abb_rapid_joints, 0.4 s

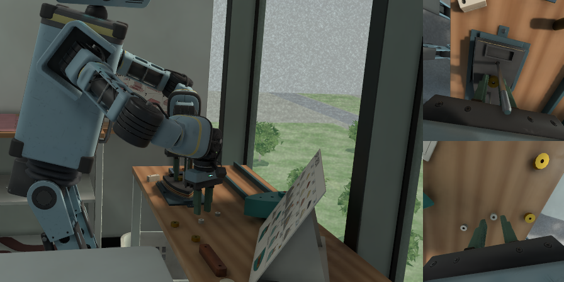R joints 67 61 -81 113 65 -76 -74, 373 -305 843, 0 0 -100, -78 -62 0, 31. L joints 82 12 -99 103 67 -82 13, 333 -13 855, 0 0 -100, 99 14 0, 23. Torso joints 498. Base. Camera 160 -1873 1394, 14 97 -21, 99 -13 6
T_ROB_R: MoveAbsJ [67.0,60.9,-81.2,113.4,64.9,-76.4,-74.1], vmax, fine, tool0;
T_ROB_R: g_MoveTo 30.6;
T_ROB_L: MoveAbsJ [81.6,11.8,-99.4,103.3,66.7,-82.1,12.8], vmax, fine, tool0;
T_ROB_L: g_MoveTo 23.3;
Set_torso [497.6];
Set_base [0.0,0.0,0.0];

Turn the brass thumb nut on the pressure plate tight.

T_ROB_R: MoveAbsJ [67.0,60.9,-81.2,113.5,64.9,-76.4,-74.1], vmax, fine, tool0;
T_ROB_L: MoveAbsJ [83.7,11.6,-101.6,103.5,68.2,-79.9,-5.6], vmax, fine, tool0;
T_ROB_L: g_MoveTo 38.2;
Set_base [0.1,-0.1,0.0];
